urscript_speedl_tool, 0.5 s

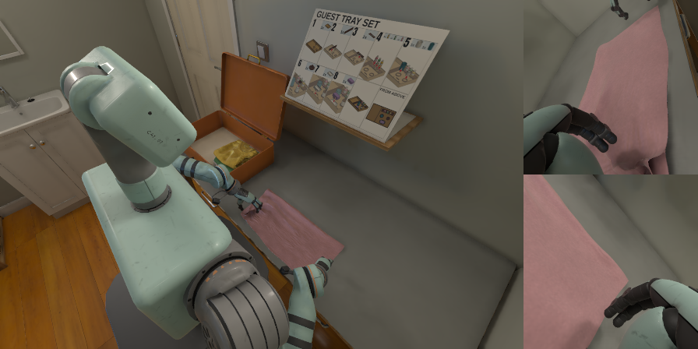R 132 802 310, 3 100 3, 67 -4 74, 55, tips 12 5 105, 18 72 106, 3 72 106. L -105 804 581, 2 100 0, -98 2 17, 53, tips 13 -7 105, 18 -72 105, 3 -73 105. Base. Camera 836, -5 72 69, 100 7 0

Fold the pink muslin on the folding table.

speedl(in_tool([0.044, 0.002, -0.052, 0.00, 0.01, -0.55]), a=5) # right
rq_move(115) # right
set_thumb([0.002, 0.020, 0.001]) # right
set_index([0.000, -0.015, 0.000]) # right
set_middle([0.000, -0.007, 0.000]) # right
speedl(in_tool([-0.015, -0.048, -0.052, 0.00, 0.00, 0.26]), a=5) # left
rq_move(66) # left
set_thumb([0.000, -0.002, 0.000]) # left
set_index([0.000, 0.001, 0.000]) # left
set_middle([0.000, 0.003, 0.000]) # left
set_base([0.000, 0.000, 0.000])
